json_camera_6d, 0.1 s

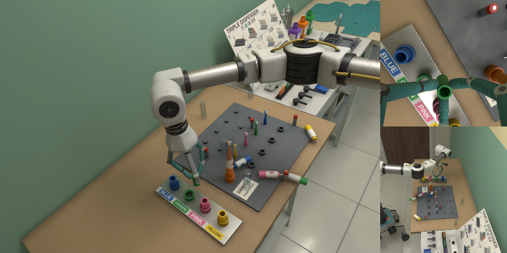R 14 151 838, 24 73 65, 95 -5 -30, 17, tips 0 -14 199, 13 8 199, -13 8 199. Base. Camera 1610, -11 -73 -67
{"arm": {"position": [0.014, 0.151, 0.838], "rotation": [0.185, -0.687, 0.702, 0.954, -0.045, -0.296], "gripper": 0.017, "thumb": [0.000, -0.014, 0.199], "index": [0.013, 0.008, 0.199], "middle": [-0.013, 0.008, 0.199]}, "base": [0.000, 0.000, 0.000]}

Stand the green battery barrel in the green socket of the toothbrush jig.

{"arm": {"position": [-0.010, 0.170, 0.823], "rotation": [0.082, -0.688, 0.721, 0.968, -0.117, -0.222], "gripper": 0.002, "thumb": [0.000, -0.007, 0.197], "index": [0.002, 0.001, 0.195], "middle": [-0.003, 0.002, 0.195]}, "base": [0.000, 0.000, 0.000]}
